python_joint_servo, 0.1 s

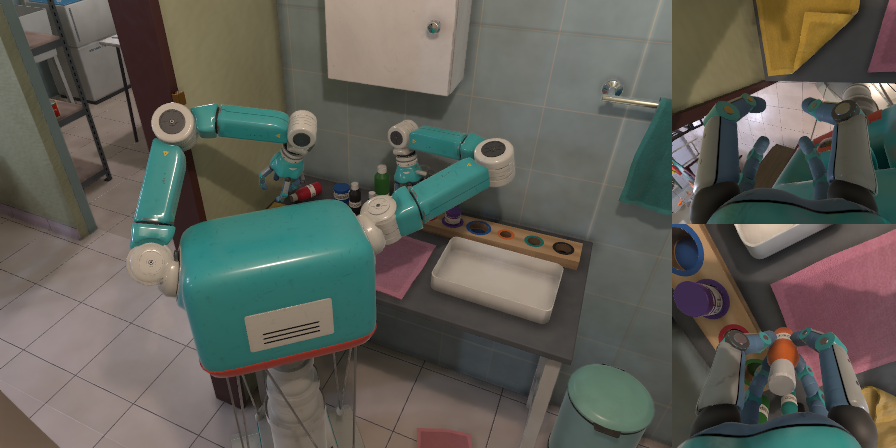R joints 101 110 -91 126 -69 99 147, 283 -452 129, -23 -8 -97, 35 92 -16, 25, tips 0 -20 123, 18 0 123, 0 18 122, -19 0 123. L joints 144 16 -75 92 -59 103 11, 268 -57 275, 34 30 -89, 1 -95 -31, 56, tips 0 34 123, 35 0 123, 0 -35 123, -35 0 123. Torso joints 323. Base. Camera -925 95 1020, 78 -20 -59, -27 -96 -3
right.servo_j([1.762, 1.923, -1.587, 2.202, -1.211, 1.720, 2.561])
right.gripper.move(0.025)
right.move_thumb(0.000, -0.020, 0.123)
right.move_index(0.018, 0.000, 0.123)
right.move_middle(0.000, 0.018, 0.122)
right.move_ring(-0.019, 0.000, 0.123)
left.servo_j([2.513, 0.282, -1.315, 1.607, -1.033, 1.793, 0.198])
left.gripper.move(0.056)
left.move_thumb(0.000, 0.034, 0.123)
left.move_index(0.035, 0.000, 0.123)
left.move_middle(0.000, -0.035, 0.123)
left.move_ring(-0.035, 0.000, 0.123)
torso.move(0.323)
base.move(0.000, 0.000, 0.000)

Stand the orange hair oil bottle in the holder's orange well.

right.servo_j([1.717, 2.066, -1.587, 2.168, -1.267, 1.747, 2.397])
right.gripper.move(0.010)
right.move_thumb(0.000, -0.002, 0.114)
right.move_index(-0.008, 0.002, 0.109)
right.move_middle(0.000, -0.006, 0.108)
right.move_ring(0.008, 0.002, 0.106)
left.move_index(0.034, 0.000, 0.123)
left.move_middle(0.000, -0.034, 0.123)
left.move_ring(-0.034, 0.000, 0.123)
